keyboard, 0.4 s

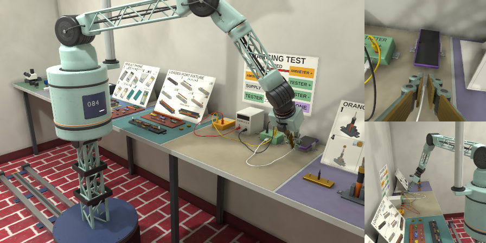R 520 612 1361, 40 82 41, 71 0 -70, 11. Base. Camera 670, 0 34 94, 100 1 0

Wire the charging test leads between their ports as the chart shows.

> d8 f5 w10 x11
